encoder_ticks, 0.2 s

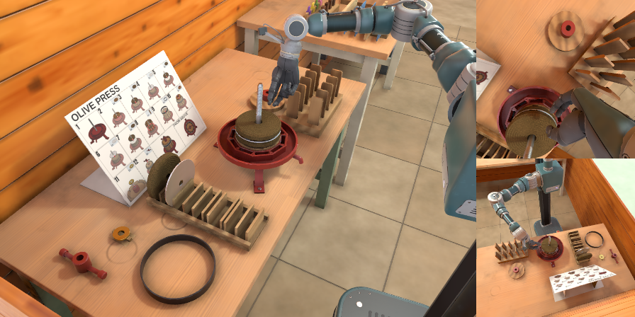R joints 100 66 -106 85 111 -75 114, 556 -299 176, 13 81 -58, -8 -57 -82, 24, tips 15 27 124, 24 66 125, 6 66 126, -10 40 66, -21 39 59. Torso joints 629. Base. Camera 319 700 838, 24 -71 -67, -94 -33 1
3187,2802,841,3014,3306,1190,3341,24,15,27,124,24,66,125,6,66,126,-10,40,66,-21,39,59,629,0,0,2048

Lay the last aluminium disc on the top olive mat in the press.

3243,2767,810,3023,3263,1174,3361,14,15,30,124,24,63,125,6,62,126,-10,40,67,-21,39,60,629,0,0,2048
